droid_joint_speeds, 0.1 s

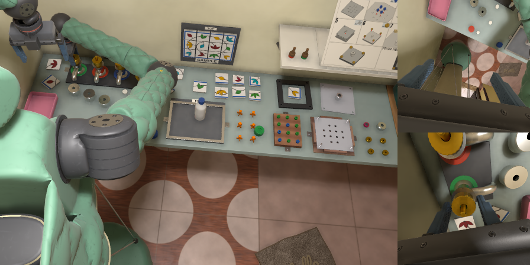R joints 53 18 -70 78 54 -89 -27, 824 7 895, 1 0 -100, -99 16 -1, 51. L joints 164 -2 -139 135 -17 33 -126, 443 -37 1347, 0 0 -100, 0 -100 0, 110. Torso joints 897. Camera -303 -366 2200, 47 -10 -88, -11 -99 6

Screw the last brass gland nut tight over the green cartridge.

[0.17, 0.05, -0.27, -0.01, 0.22, 0.15, -1.93, 0.54, 0.00, 0.00, 0.00, 0.00, 0.00, 0.00, 0.00, 0.00, -0.001]
